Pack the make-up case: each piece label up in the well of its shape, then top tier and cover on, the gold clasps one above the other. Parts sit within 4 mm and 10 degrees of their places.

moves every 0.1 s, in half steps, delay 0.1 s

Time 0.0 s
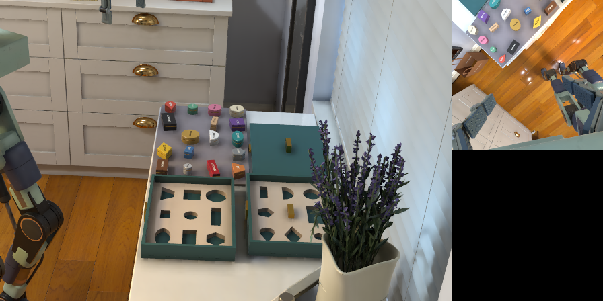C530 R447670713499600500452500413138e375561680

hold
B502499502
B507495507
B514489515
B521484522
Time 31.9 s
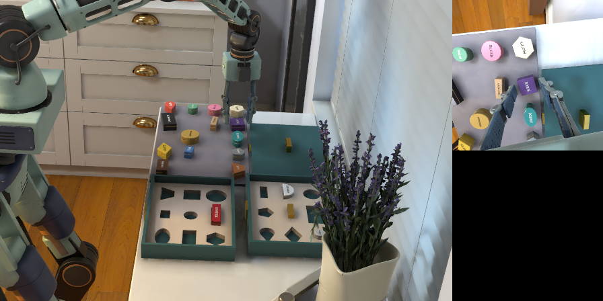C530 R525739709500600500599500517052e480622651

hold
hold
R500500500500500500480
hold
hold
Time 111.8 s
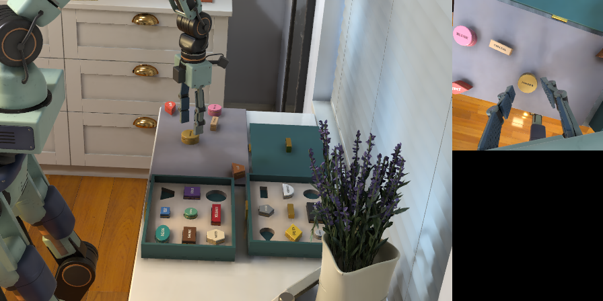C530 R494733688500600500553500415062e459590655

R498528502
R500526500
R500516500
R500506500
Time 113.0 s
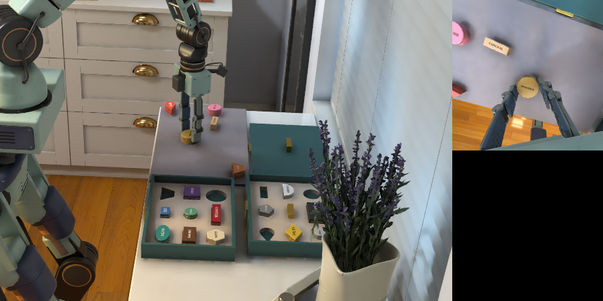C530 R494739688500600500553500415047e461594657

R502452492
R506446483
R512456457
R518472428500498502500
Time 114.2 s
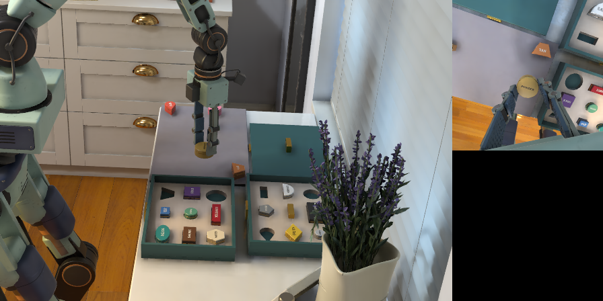C530 R504726648500600501555501416047e461582628

R526502403
R525506407
R521518425
R517532442
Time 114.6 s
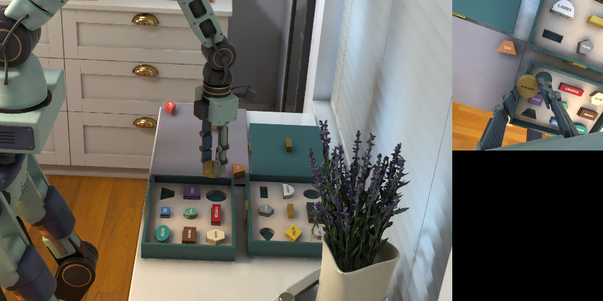C530 R510727624500600500555500417047e464584613

R509534467
R503526488
R500514498
R500506502
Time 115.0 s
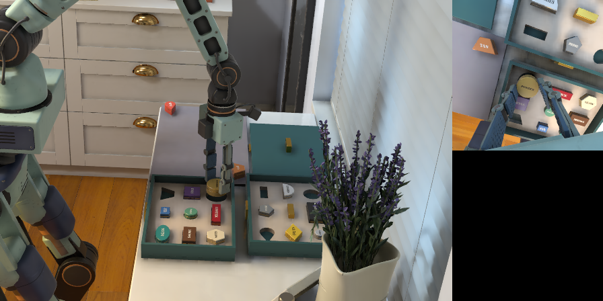C530 R511734618500600500555500417047e468588611

hold
hold
hold
R500502498
R502506498
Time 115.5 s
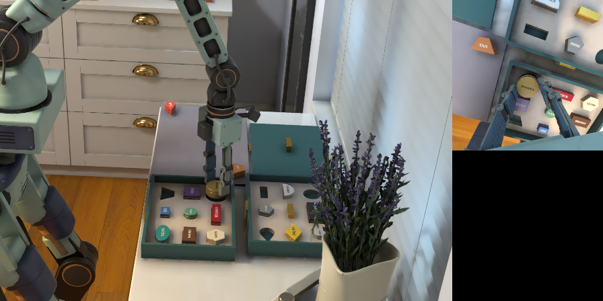C530 R511734619500600500555500417047e468588611

R502508500
R500510500
R498510500
R500510500
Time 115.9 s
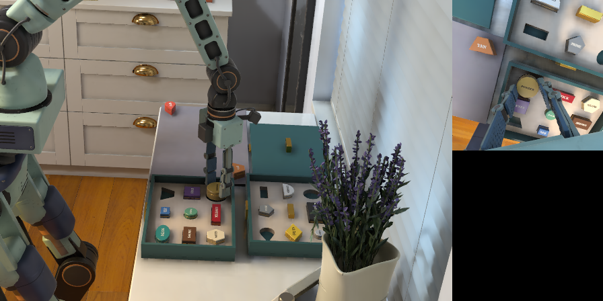C530 R512736618500600500555500417047e469589611

R500508500
R500508500
R500508500
R500508500
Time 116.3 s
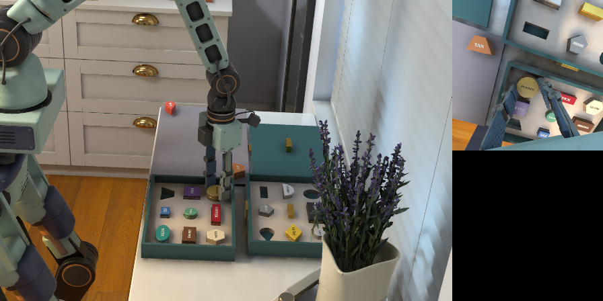C530 R512738618500600500555500417047e470591612

R500506500
hold
hold
R500504502500500500510
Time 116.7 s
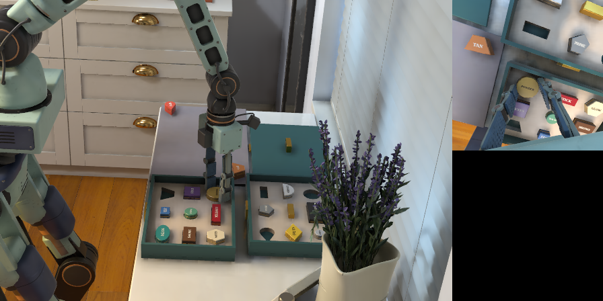C530 R512738618500600500555500417047e471591611

R500504502500500500505
R500502500
hold
R500492500
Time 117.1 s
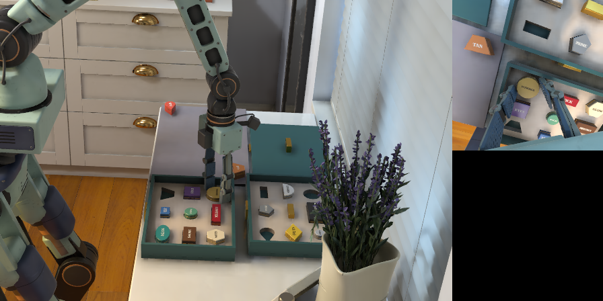C530 R512739619500600500555500417052e471591611

R500474500
R498460508
R498458526
R499470551
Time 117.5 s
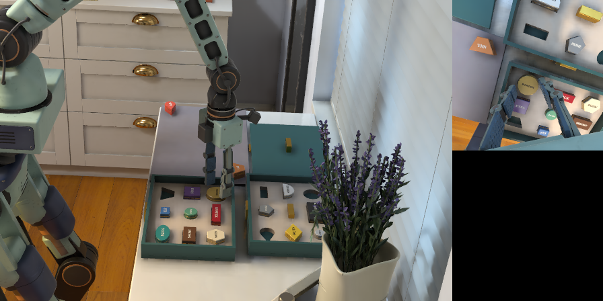C530 R512734619500600500555500417052e468588611

R499484580500502500500
R498492602
R498498610500502500500
R498500610500504500500
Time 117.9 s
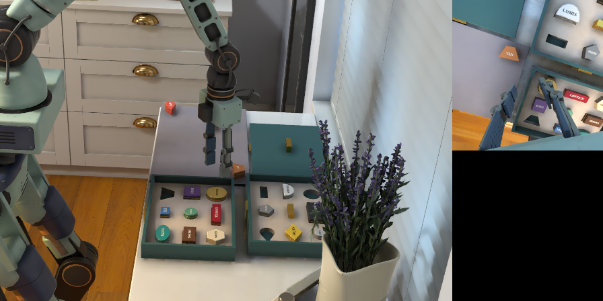C530 R511729638500600500555500416052e466586625

R498500610
R496500612502504500500
R496500610502504500500
R496500610
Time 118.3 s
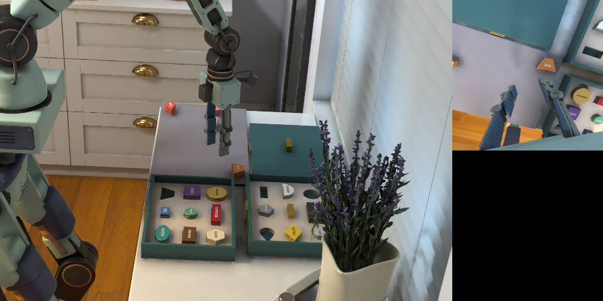C530 R511729659500600500552500415052e465588636

R497500612500502500500
R498500610500504500500
R496500610502504500500
R496500608502504500500
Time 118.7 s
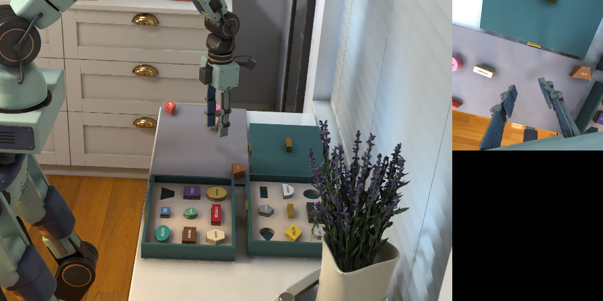C530 R510729686500600499550500413052e464595653

R498500608502504498500
R498500610
R497500606500502500500
R497502604500504500500
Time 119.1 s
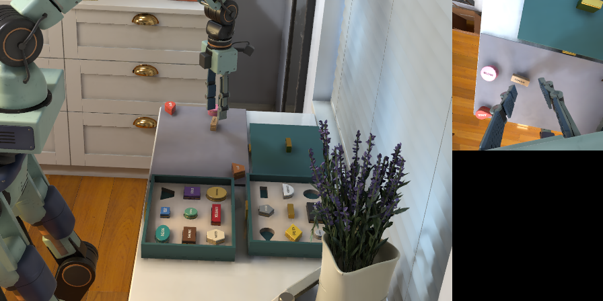C530 R510729710500600500548500412052e462603665

R498506592
R498510571
R498514545
R500516520
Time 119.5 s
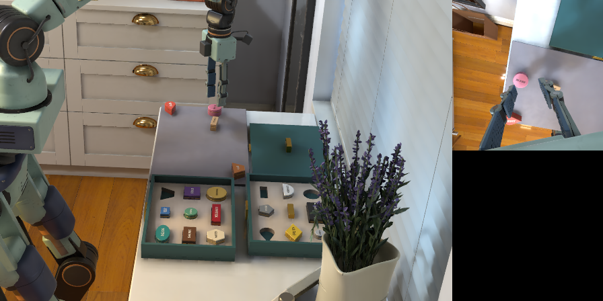C530 R510731728500600499546499411052e461613674

R501508506
hold
hold
R500500500
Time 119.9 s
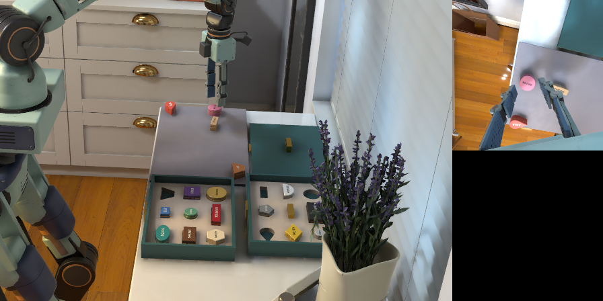C530 R510732729500600500546500411052e461614675

R500504500
R500514500
R500522500502498500500
R500528500
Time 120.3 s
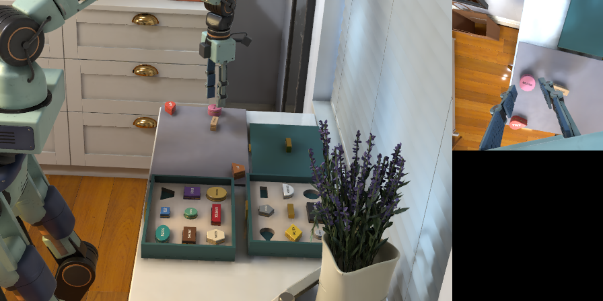C530 R510734729500600500547500412052e462616675

R500526500
R500518502
hold
R500502500
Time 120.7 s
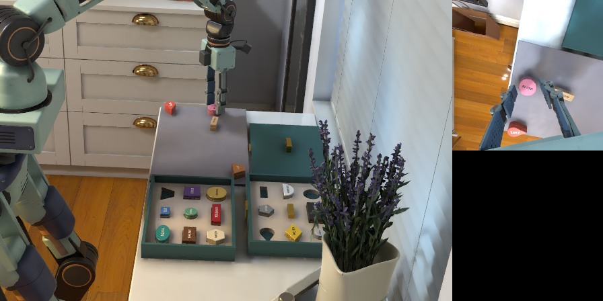C530 R510739729500600501547501412052e462618675

R500502498500500500481
hold
hold
hold
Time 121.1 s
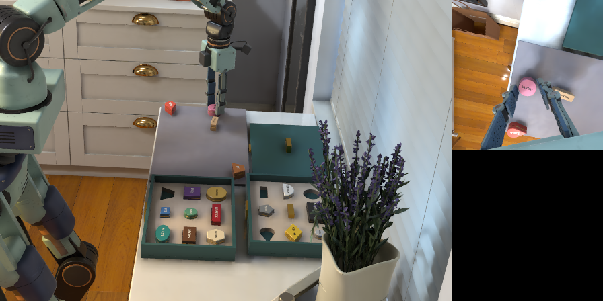C530 R510739729500600501547501412040e462618675

R500498500
R500482500
R500462500
R507448489
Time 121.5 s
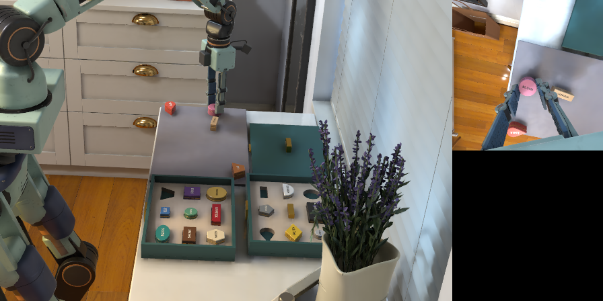C530 R510738729500600500547501412038e462617675

R514444472
R531458445498498500500
R546478422
R554492405500498502500
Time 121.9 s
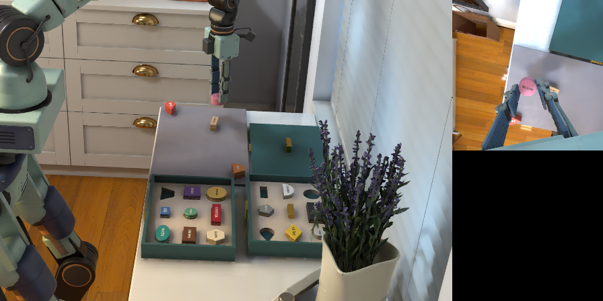C530 R514727721501600500548500412038e463607667

R557498402500498502500
R556500404500498500500
R557500402498496500500
R554500404
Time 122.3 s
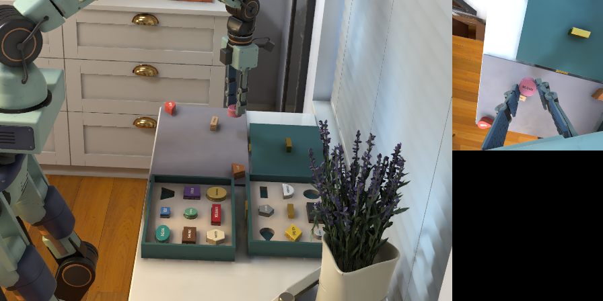C530 R526726700500600501549501413038e470605655

R557500402498498500500
R554500404500498498500
R557500400500496498500
R557500400
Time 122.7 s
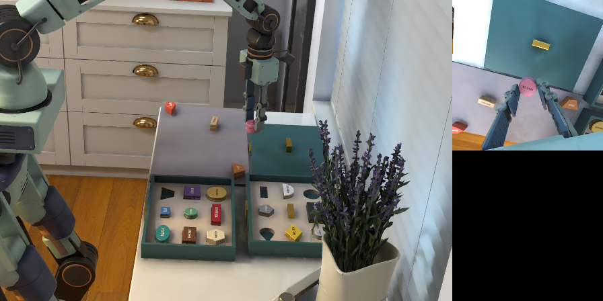C530 R538726678500600500551500414038e476605643

R554500404498498500500
R556500404498498500500
R556500404500496500500
R554500404
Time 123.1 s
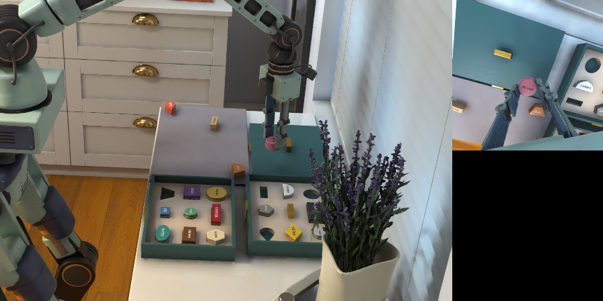C530 R549726660500600500553500415038e480608635

R555500402498498498500
R555500402498498498500
R554502404
R550512415500498500500
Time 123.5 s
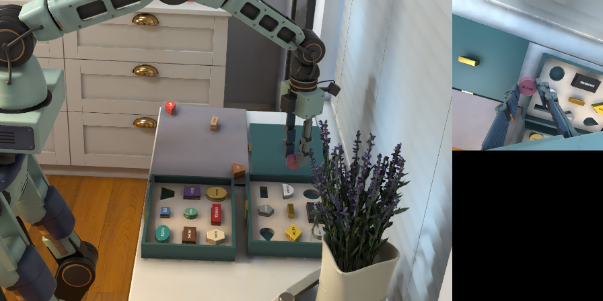C530 R560726639500600500555500416038e484615624

R539526435
R523532460
R510530482
R503518497
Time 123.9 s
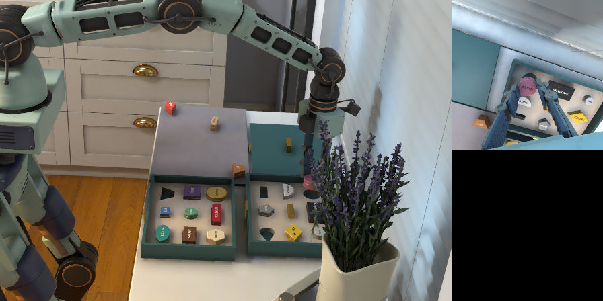C530 R569731624499600501556501417038e488627617

R502506500
hold
hold
R500502502
R500504502
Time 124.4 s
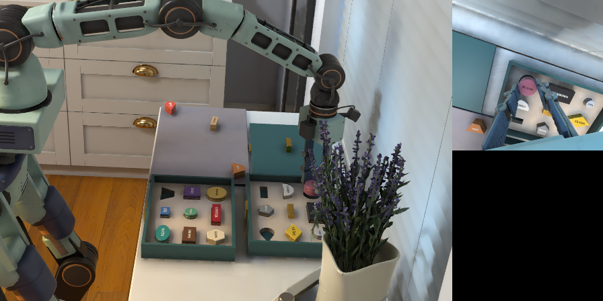C530 R569733624500600500556500417038e489629617

R500508502
R502510500
R500510500
R500508500
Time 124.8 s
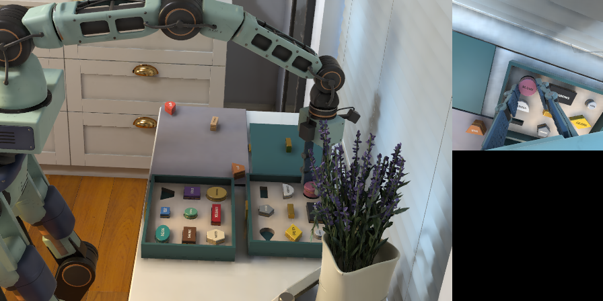C530 R569735624500600500556500417038e489631617

R500508500
R500508500
R500510500
R500510500
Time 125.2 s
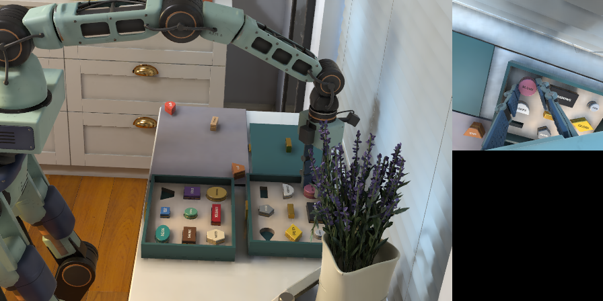C530 R569737624500600500556500417038e489631617

R500508500
hold
hold
R500502500500500500510
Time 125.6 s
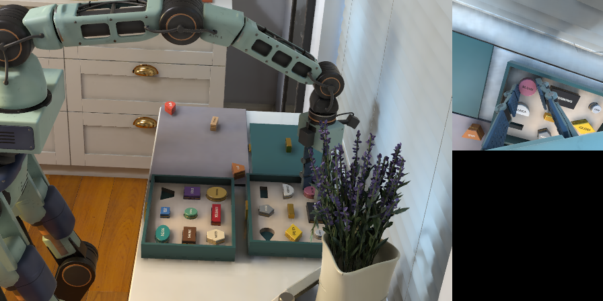C530 R569738624500600500556500417038e489632617

R500502500500500500507
hold
hold
R500492500
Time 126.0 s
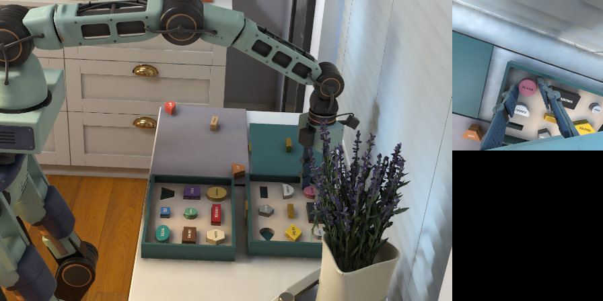C530 R569738624500600500556500417046e489633617

R500476500
R497464505500498500484
R485464519500494500500
R472472541500490500500
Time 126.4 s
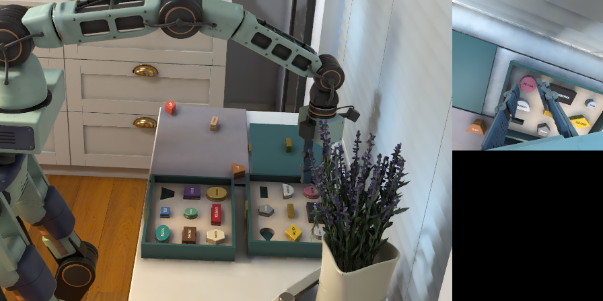C530 R568732625500600500557500418030e488626618

R457482562500486500500
R446492578500482500500
R440498585500478500500
R438498586500476502500
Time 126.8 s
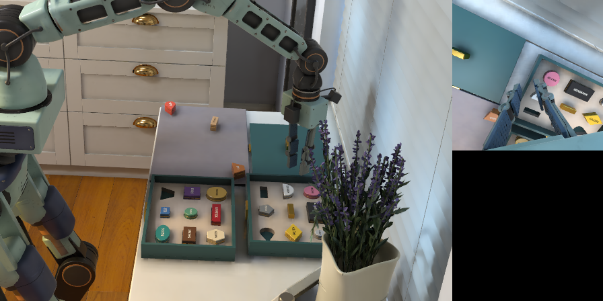C530 R557730641501600500568500426030e484614624

R440498583500474502500
R442500583500472502500
R440502585500472500500
R440500585500472500500e483478531
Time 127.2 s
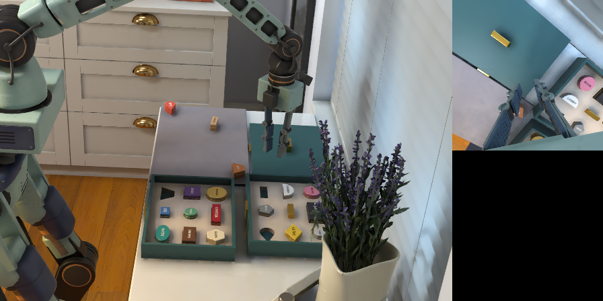C530 R544730659501600500581500442030e479607632

R438500586500472502500
R440500583500472502500
R440500587502472500500
R440500585502472500500
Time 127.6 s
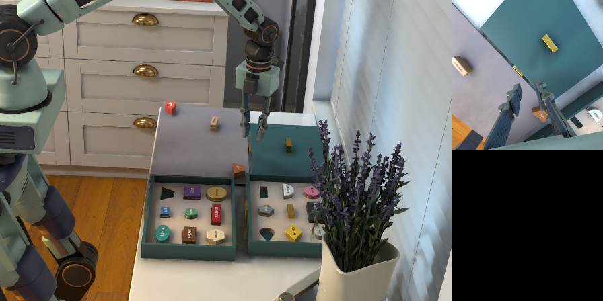C530 R531730678500600500592500460030e475603640

R438500585500474500500
R440500587500476500500
R442500583500478502500
R446502578500480502500
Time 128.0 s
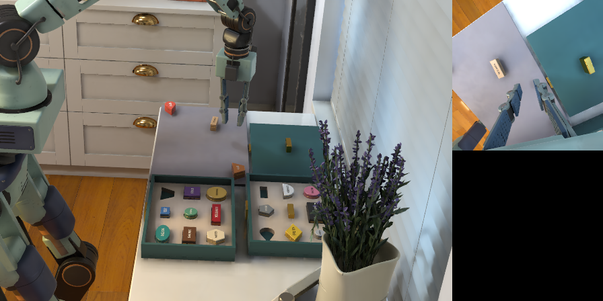C530 R518730697500600500598500478030e471602650

R452506567500484500500
R462508551500488500500
R477512532
R491514514502498500500
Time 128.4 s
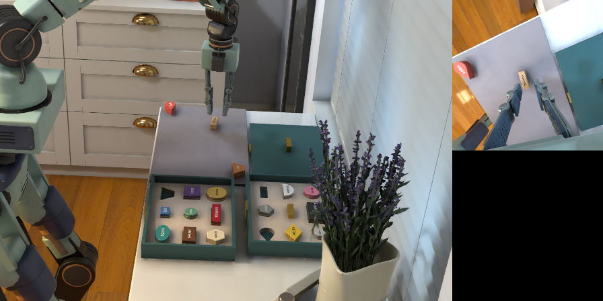C530 R510731708500600499599500487030e468604657

R497508503502498500500
hold
R500500500
hold
R500504500
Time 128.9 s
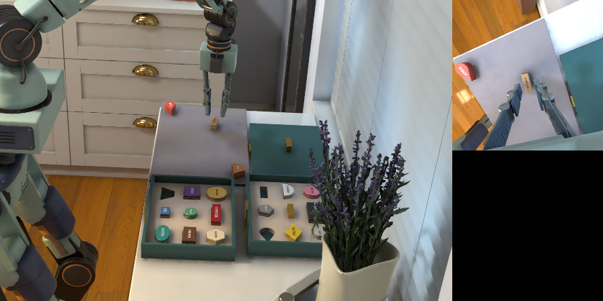C530 R510733709500600500599500488030e469605657

R498514502
R498524502
R498530500
R500526498
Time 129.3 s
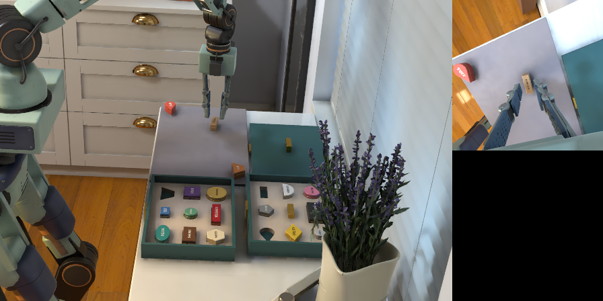C530 R509736709500600500599500488030e470607658

R502518500
hold
R500502500
R500500500500500500481
